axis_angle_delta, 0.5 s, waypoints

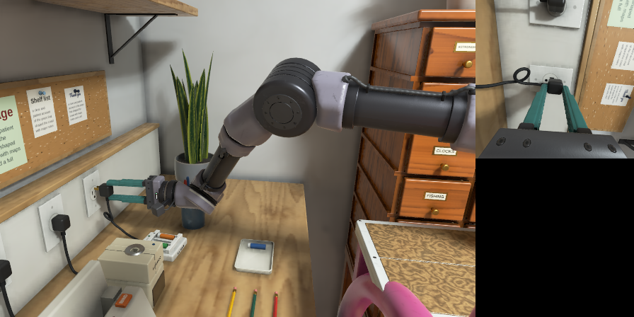R 492 776 142, -3 100 -1, 0 1 100, 31. Camera -270 333 508, 94 14 -32, 15 -99 1

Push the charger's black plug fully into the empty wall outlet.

position: -0.1 1.9 -1.2; rotation: 0.09 0.06 -0.99 2.0; gripper: 2.2
